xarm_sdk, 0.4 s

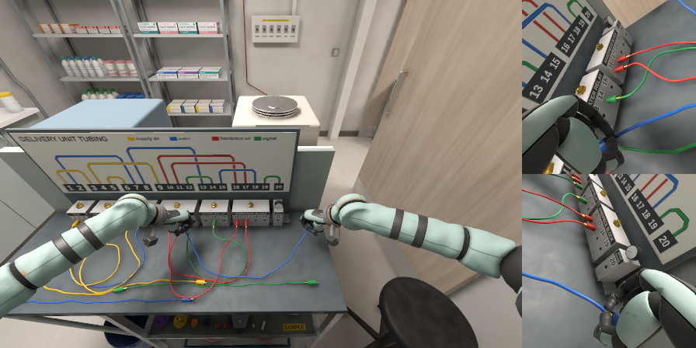R 471 -161 83, 0 0 -100, 75 66 0, 0, tips 15 31 90, 16 45 91, 6 37 53. L 469 253 82, 0 0 -100, -72 69 0, 0, tips 14 -31 90, 16 -45 92, 6 -38 53. Base. Head 0 38. Camera 94 1 641, 77 0 -64, 0 -100 0
right.set_servo_cartesian([470.8, -160.6, 82.6, 180.0, 0.0, 131.4])
right.set_gripper_position(0)
right.move_thumb(14.7, 31.1, 90.1)
right.move_index(15.9, 44.9, 91.3)
right.move_middle(5.5, 37.5, 53.3)
left.set_servo_cartesian([469.1, 252.8, 81.8, 179.9, -0.2, -133.7])
left.set_gripper_position(0)
left.move_thumb(14.4, -31.2, 89.9)
left.move_index(16.0, -44.7, 91.7)
left.move_middle(5.6, -38.1, 52.7)
base.move(0.0, 0.0, 0.0)
head.move(0.0, 38.0)

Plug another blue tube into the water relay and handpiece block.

right.set_servo_cartesian([473.8, -131.8, 74.8, 180.1, 0.0, 147.5])
right.move_thumb(15.5, 36.4, 87.8)
right.move_index(16.9, 39.7, 88.3)
right.move_middle(5.5, 37.1, 53.6)
left.set_servo_cartesian([472.2, 206.6, 74.1, 180.3, -0.5, -150.8])
left.set_gripper_position(6)
left.move_thumb(14.9, -35.6, 87.9)
left.move_index(16.6, -40.1, 88.6)
left.move_middle(5.6, -37.6, 53.3)
base.move(0.0, -0.2, 0.0)
head.move(0.0, 37.8)
